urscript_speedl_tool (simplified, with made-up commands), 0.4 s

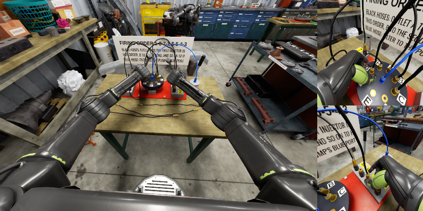R 118 453 625, -26 77 58, 89 -4 45, 12, tips 15 28 125, 15 66 126, 6 43 71, -10 40 62, -22 40 55. L -95 452 661, 37 77 53, 84 -2 -55, 14, tips 15 -26 124, 15 -67 126, 7 -43 72, -10 -41 66, -22 -39 58. Base. Head 3 49. Camera 571, 0 76 65, 100 0 0

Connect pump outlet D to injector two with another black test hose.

right: speedl(in_tool([-0.020, 0.013, -0.055, 0.00, -0.01, -0.03]), a=5)
right: rq_move(218)
right: set_thumb([0.000, -0.003, -0.001])
right: set_index([0.001, 0.005, 0.000])
right: set_middle([0.000, -0.001, 0.004])
right: set_ring([0.000, 0.000, 0.000])
right: set_little([-0.002, -0.001, 0.007])
left: speedl(in_tool([-0.007, 0.019, -0.042, -0.02, 0.00, 0.02]), a=5)
left: rq_move(218)
left: set_thumb([0.000, 0.000, 0.000])
left: set_index([0.000, -0.004, -0.002])
left: set_middle([0.001, -0.002, 0.004])
left: set_ring([0.000, 0.000, 0.000])
left: set_little([0.000, 0.000, 0.000])
set_base([0.000, 0.000, 0.000])
set_head([0.00, 0.00])
